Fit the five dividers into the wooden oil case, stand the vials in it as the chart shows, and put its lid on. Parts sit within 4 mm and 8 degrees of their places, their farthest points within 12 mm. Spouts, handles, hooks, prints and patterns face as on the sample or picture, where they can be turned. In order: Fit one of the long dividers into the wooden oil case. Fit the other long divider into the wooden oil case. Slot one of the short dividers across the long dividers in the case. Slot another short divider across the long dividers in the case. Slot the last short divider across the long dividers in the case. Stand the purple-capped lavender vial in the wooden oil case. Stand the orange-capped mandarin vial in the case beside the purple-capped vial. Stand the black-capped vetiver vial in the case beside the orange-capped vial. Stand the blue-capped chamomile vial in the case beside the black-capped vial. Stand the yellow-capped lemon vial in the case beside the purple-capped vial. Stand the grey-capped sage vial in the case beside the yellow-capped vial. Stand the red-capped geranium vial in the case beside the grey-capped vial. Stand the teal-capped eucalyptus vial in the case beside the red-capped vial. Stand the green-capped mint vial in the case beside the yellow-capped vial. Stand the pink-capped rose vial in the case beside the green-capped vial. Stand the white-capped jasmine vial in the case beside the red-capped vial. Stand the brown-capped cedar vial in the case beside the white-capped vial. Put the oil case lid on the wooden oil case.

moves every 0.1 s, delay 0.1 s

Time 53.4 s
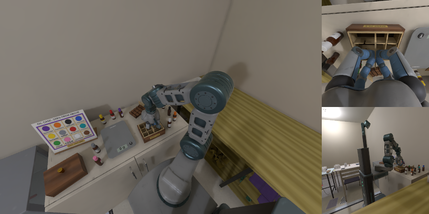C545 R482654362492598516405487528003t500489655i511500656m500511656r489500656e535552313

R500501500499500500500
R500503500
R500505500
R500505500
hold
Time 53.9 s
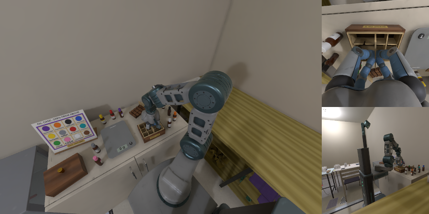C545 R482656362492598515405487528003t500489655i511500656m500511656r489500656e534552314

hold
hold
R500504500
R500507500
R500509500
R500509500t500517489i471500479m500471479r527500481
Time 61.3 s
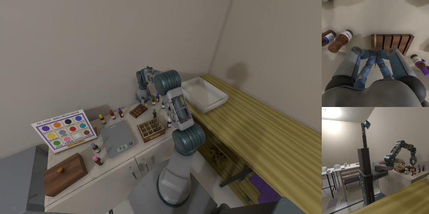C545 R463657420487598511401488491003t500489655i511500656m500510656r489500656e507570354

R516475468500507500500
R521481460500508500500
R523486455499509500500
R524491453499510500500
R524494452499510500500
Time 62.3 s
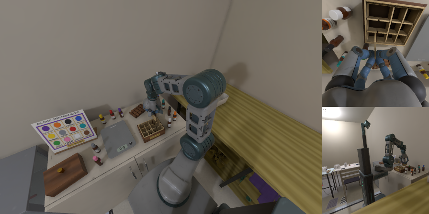C545 R486647375491598516404487523003t500489655i511500656m500510656r489500656e534552315

R516507469499506500500
R509510482
R503512493
R500508499499500499500
R499503500
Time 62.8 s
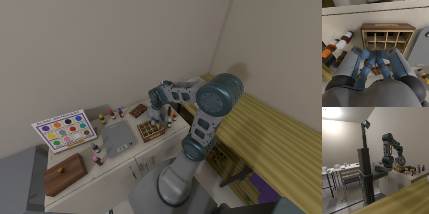C545 R490652366492598516405487528003t500489655i511500656m500510656r489500656e539552310

hold
hold
hold
R500502500499500500500
R499504499499499500500
R499506500
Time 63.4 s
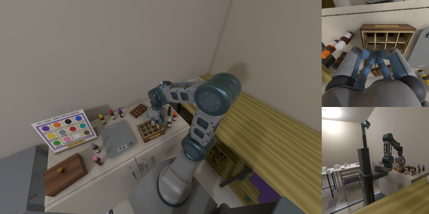C545 R490653366492599515405488528003t500489655i511500656m500510656r489500656e538552311

R500506500
R500504500t500521486i464501470m500464471
hold
hold
hold
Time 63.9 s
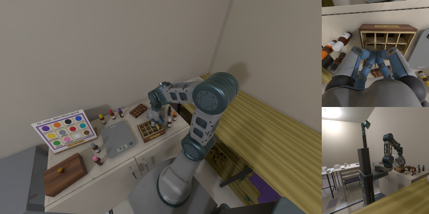C545 R490654366492599515405488528003t500489655i510500656m500510656r489500656e537552312

R502501499500501501500
hold
R501503499
R500506500
hold
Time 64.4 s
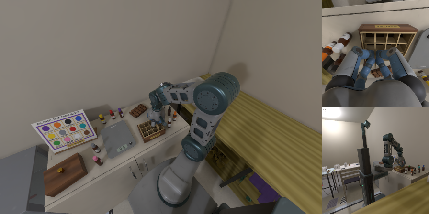C545 R490655366491598515405487528003t500489655i510500656m500510656r489500655e537552312

hold
hold
R500504501
R500505501
hold
R499505501
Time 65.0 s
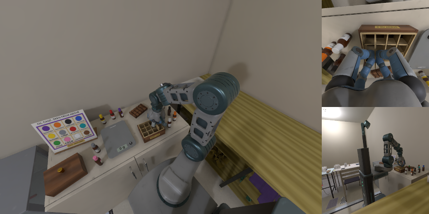C545 R490655366491598516405486528003t500489655i510500656m500510656r489500655e537552312

hold
hold
hold
R500509501
R500513501
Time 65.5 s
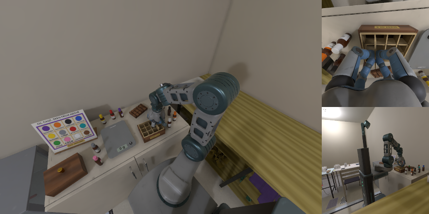C545 R490656366490598516405486528003t500489655i510500656m500510656r489500655e537552312

R500517501t500522485i465500471m500463471r534500473
R500519502t500517489i472500479m500471479r527500481
R500518502t500506497i490500494m500489494r510500495
R499506501t500499500i501500500m500501500r499500500
R500496500t500497500i503500500m500503500r497500500
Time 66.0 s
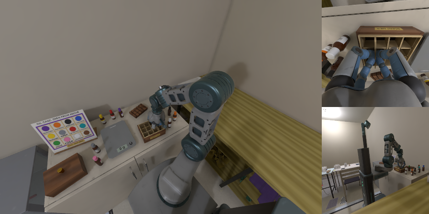C545 R490660365491598515405487528005t500488655i512500656m500512657r488500656e535552314

Rt500495500i504500500m500505500r495500500
Rt500492501i508500500m500509500r493500501
Rt500491502i509500500m500510500r492500501
Rt500495502i507500501m500506501
Rt500497501i505500501m500504501r496500501
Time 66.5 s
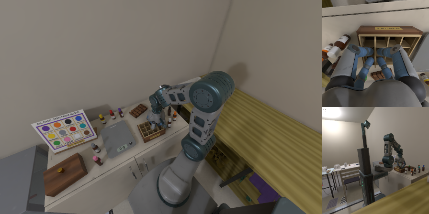C545 R490660366491598515405487528026t500477657i522500657m500522657r478500657e535552314

R500495500499500500500
R500489500497500499500m500501500
R498485500495500498500r499500500
R496485499493500498500
R493490498491501497500
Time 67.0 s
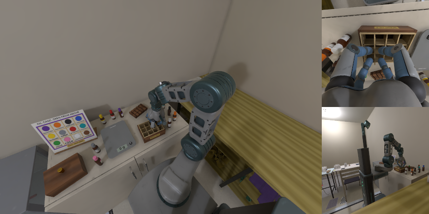C545 R489654365493600507405492529028t500476657i524500657m500524657r476500657e535552314

R490498497490501497500
R491507498493500498500
R496514499497500499500
R500518499
R500520499
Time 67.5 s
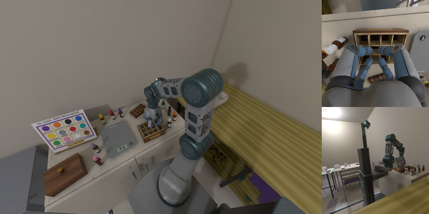C545 R486658364496600499405497530028t500477657i524500657m500524657r476500657e529553321

R500518500
R500515500
R500510500t500498501r499500501
R500510500499500500500
hold
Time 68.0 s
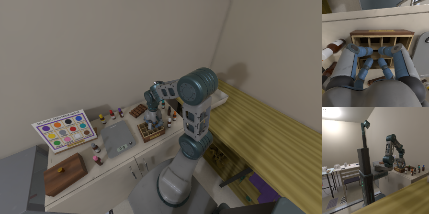C545 R486662364497600499405498531027t500477656i524500657m500524657r477500656e527553323

Rt500497502r498500502
R500510500
R500506500r497500502
R500498500t500496502m500501500
R498490501t500494502i502500500m500502500r495500502
R496483502
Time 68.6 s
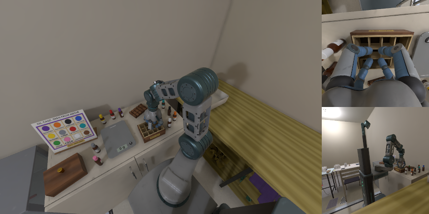C545 R486660364497600498405498531031t500474658i524500657m500524657r475500658e528553321

R488482506t500500499i501500500r499500500
R473486514t500502499r501500499
R460489520500500499500
R453491524
R451492525501500499500
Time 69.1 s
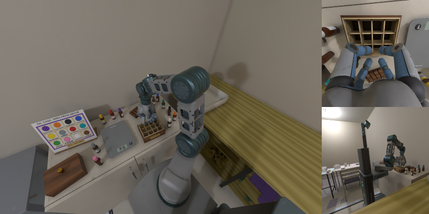C545 R471653372497600498405498531032t500474657i525500657m500525657r475500657e518554328

R450493526
R449493526
R449493526501500500500
R449494526e459518523
R449495525501500499500e458521522
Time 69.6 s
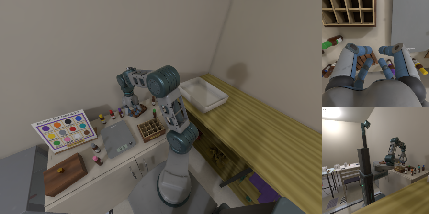C545 R445649386499600499405499531032t500474657i525500657m500526657r475500657e497561341

R450496525
R450497525
R457499522502500500500
R469500516
R482501509
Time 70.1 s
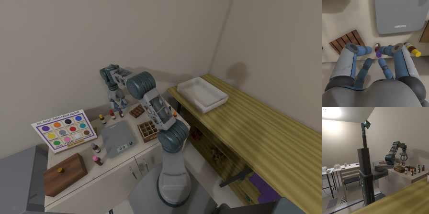C545 R422648397500600499405501531032t500474657i525500657m500526657r475500657e476572350

R493501504
hold
hold
R501505499
R501512499
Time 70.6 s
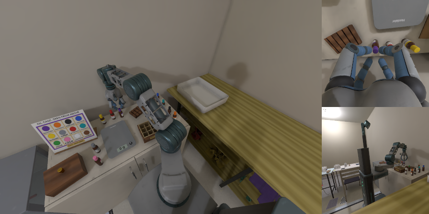C545 R420649398500600500405500531032t500474657i525500657m500526657r475500657e474573351

R501517500
R500519500t500505500i495500500m500495500r505500500
R500514500
R500508500t500505500i495500500m500495500r505500500
Rt500505500i495500500m500495500r505500500
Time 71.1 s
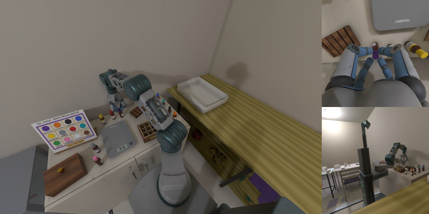C545 R420656398500600500405500531023t500479657i521500657m500521657r479500657e473575352

R500501500t500505500i495500500m500495500r505500500
Rt500505500i495500500m500495500r505500500
Rt500501500i497500500m500495500r505500500
Rt500506497i491500496m500491496r509500496
R500496500t500516490i476500485m500476485r524500485
R501489500t500525484i463500473m500464473r536500473
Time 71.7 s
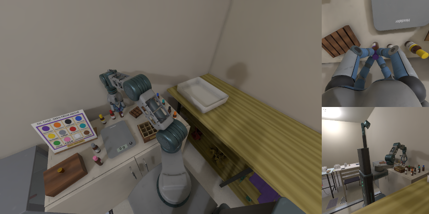C545 R420656398500600500405500531014t500483657i517500658m500517658r484500658e473575351

R503480498t500526483i461500470m500462470r538500470
R508475494
R518474486
R530475478
R539478471
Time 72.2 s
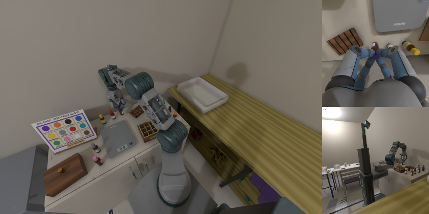C545 R426646394500600501405500531012t500485656i516500657m500516657r485500657e482567346

R543482468
R544486467
R545490467
R546492466
R546495466
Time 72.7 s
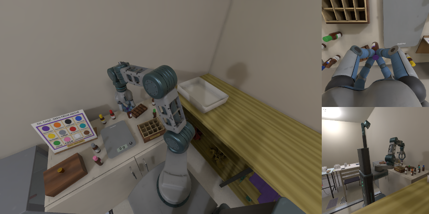C545 R451637376499600501405499531012t500485656i516500657m500516657r485500657e506555331

R542497468
R536500473
R525505481
R513510490
R504510497
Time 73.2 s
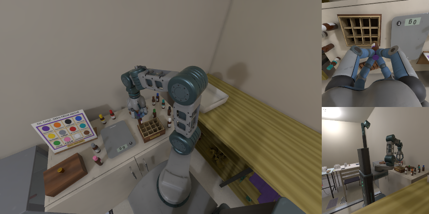C545 R466638364499600501405499531012t500485656i516500657m500516657r485500657e521552321

hold
R500501500
hold
hold
R499503500
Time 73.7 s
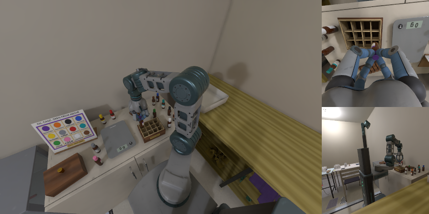C545 R467640364500600500405500531012t500485656i516500657m500516657r485500657e521552321

R499507500
R499512500
R500514500
R500518500e497504506
R501520500t500524485i462500470m501462470
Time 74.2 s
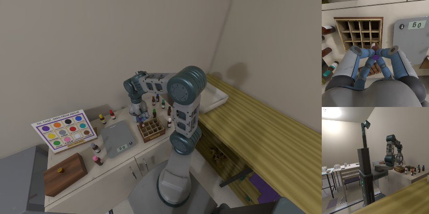C545 R466646364500600500405500531012t500485656i516500657m500516657r485500657e519553323

R501520500
R500517500t500519489i469500479m501470479r529500480
R500512500t500507496i489500494m500489494r511500494
R500507500t500499500i501500500m500501500r499500500
Rt500497500i503500500m500503500r497500500
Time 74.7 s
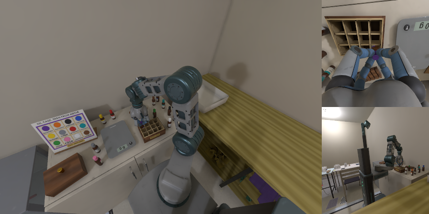C545 R466654364500600500405500531014t500484657i517500657m500517657r484500657e516554325

Rt500496500i504500500m500504500r496500500
hold
hold
hold
R500491500r499500500
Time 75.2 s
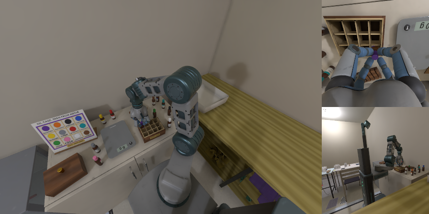C545 R466654364500600500405500531022t500480657i521500657m500521657r480500657e516554325

R501483500t500497500i504500500m500504500r496500500
R504479501t500496501r495500500
R509482504t500496501m500504500
R523488510i502500500
R538493516
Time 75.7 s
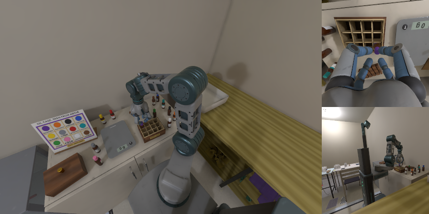C545 R471646366500600500405500530030t500476657i525500657m500525657r475500657e522553322

R549497521t500499500
R552499523
R553500523
R553500522
R553501522
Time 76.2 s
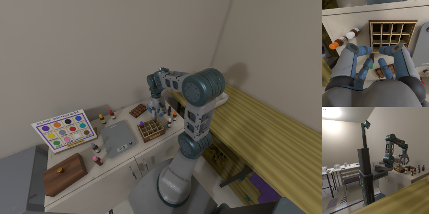C545 R498645377499600500405499530032t500475657i525500657m500525657r475500657e532552320

R553502523
R552503523
R549504521500500499500
R537505516e512504509
R524505510
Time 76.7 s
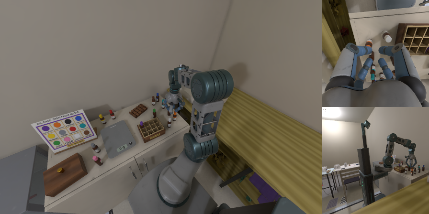C545 R523647388500600499405500530032t500475657i525500657m500525657r475500657e539554323

R511504504
hold
hold
R500499500
hold
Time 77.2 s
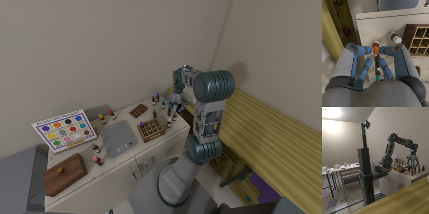C545 R526648389500600500405500530032t500475657i525500657m500525657r475500657e540554324

R500503500
R499509499
R499514499
R499518499
R500517500t500505500i495500500m500495500r505500500
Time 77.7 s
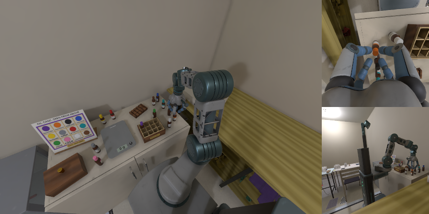C545 R526653388500600500405500530032t500475657i525500657m500525657r475500657e539555326

R500511500
R500505500t500505500i495500500m500495500
Rt500505500i495500500m500495500r505500500
Rt500505500i495500500m500495500r505500500
R500500500t500505500i495500500m500495500
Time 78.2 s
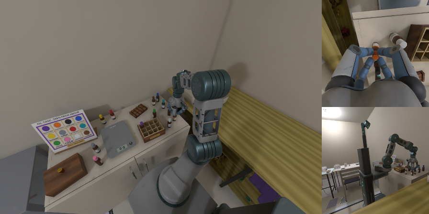C545 R526657389500600500405500530017t500482658i518500658m500518658r482500657e539556327

Rt500501500i497500500m500499500r505500500
R500499500t500510495i485500492m500485492r515500492
R500493500t500520488i471500481m500470481r529500481
R500483500t500527481i461500469m500460469r538500469
R496469498t500526482i462500470m500462470r537500470
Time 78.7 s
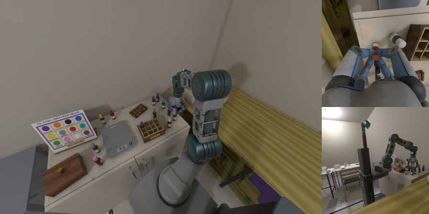C545 R526653389500600500405500530012t500485656i516500657m500516657r485500657e539555326

R491460496r537500472
R483459493t500525484i463500471m500462471r536500472
R475465490
R465474486
R457482483
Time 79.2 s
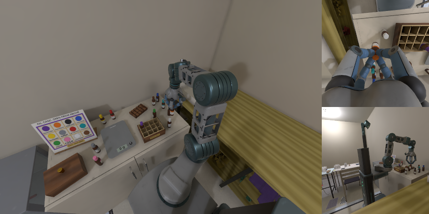C545 R515635384500600500405500530011t500485656i516500657m500516657r485500657e538552318

R452491480
R450498479
R449504479
R450508480
R452512480
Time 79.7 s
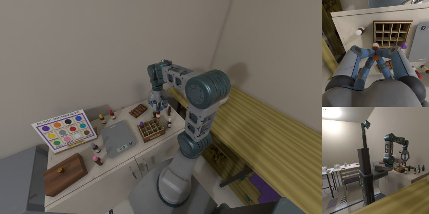C545 R489634374501600500405501530011t500485656i516500657m500516657r485500657e531552317

R456514482
R467514487
R480511492
R492506496
hold
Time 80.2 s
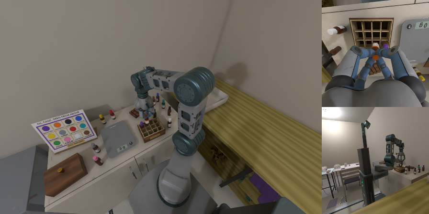C545 R475640368501600500405501530011t500485656i516500657m500516657r485500657e524552321

hold
hold
hold
R499503500
R499507500
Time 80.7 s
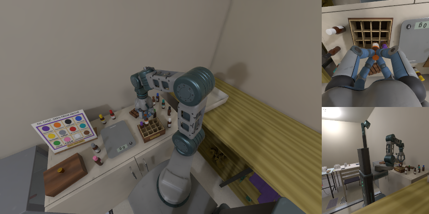C545 R474641368500600500405500530011t500485656i516500657m500516657r485500657e524552321

R499511500
R500514500
R500518500
R500520500
R500520500
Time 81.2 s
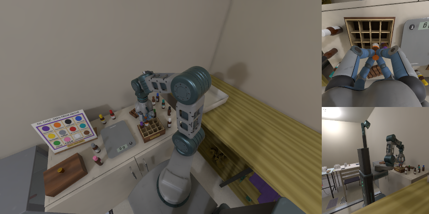C545 R474650368500600500405500530011t500485656i516500657m500516657r485500657e521553323

R501518500t500518489i470500480m500470480r529500480
R501512500t500506497i489500495m500489495r511500495
R500506500t500499500i501500500m500501500r499500500
R500502500t500497500i503500500m500503500r497500500
Rt500497499i504500499m500504499r496500499
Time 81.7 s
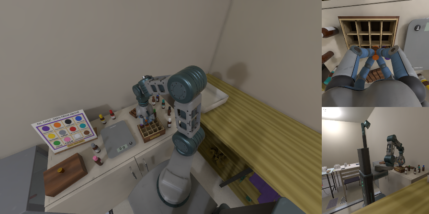C545 R474654368500600500405500530016t500483657i518500657m500518657r483500657e520553325

hold
Rt500499500
hold
R500496500
R500489500
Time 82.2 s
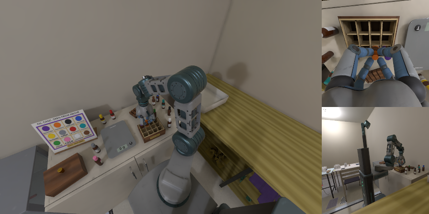C545 R474653368500600500405500530021t500481656i521500656m500521656r480500656e520553325

R500483500t500495501i504500501m500504501r496500501
R501480501r495500501
R508483507t500495501i504500501m500504501e510501497
R519490516
R530495524
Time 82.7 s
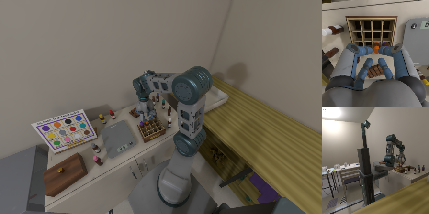C545 R478646371500600500405500530030t500475657i525500657m500525657r475500657e524553323

R535497530
R538499533
R540500534
R540501534
R540502533
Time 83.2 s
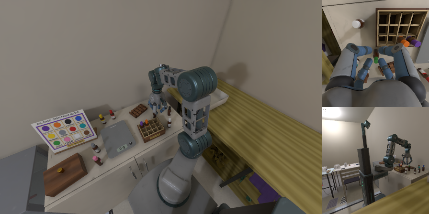C545 R498645388500600499405500530031t500475658i525500657m500525657r475500657e528554328

R539503533
R538504532
R531505526
R521505518
R511504510
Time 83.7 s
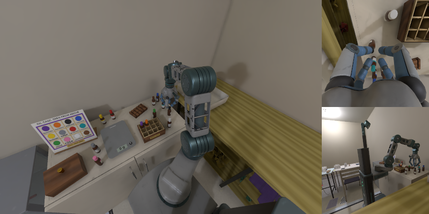C545 R515647402500600499405500530031t500475658i525500657m500525657r475500657e532557336

hold
hold
hold
hold
hold
R500506498
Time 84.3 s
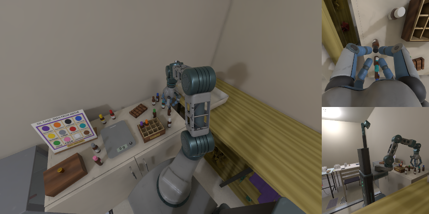C545 R516648403500600500405500530031t500475658i525500657m500525657r475500657e532558337

R501512497
R501518498
R501519499t500505500i495500500m500495500r505500500e503505505
R500514500
R500507500t500505500i495500500m500495500
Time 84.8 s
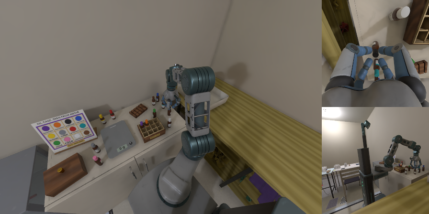C545 R517656402500600500405500530025t500478658i522500658m500522658r478500657e532560339

R499503500t500505500i495500500m500495500r505500500
Rt500505500i495500500m500495500r505500500
Rt500505500i495500500m500495500r505500500
Rt500501500i499500500m500499500r505500500
Rt500510494i485500491m500484491r515500492
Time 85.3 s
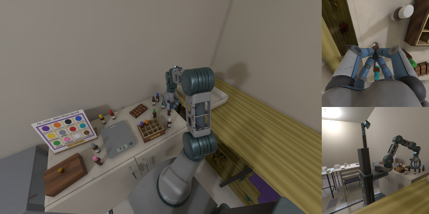C545 R516657402500600500405500530016t500483658i518500658m500518658r482500658e532560339

R500496500t500520487i470500480m500470480r529500481
R500488500t500524485i465500475m500465475r534500475
R498477498t500522486
R495466495
R489463490t500524485i464500473m500463473r535500473
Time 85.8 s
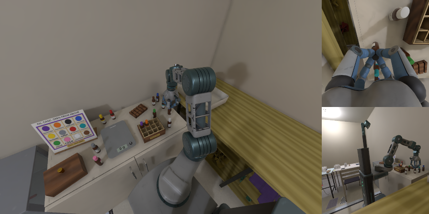C545 R516650402500600500405500530012t500485656i516500657m500516657r485500657e533558335

R482466484t500525484i462500471m500462471r537500471
R473474477
R466481470
R461490465
R459497464
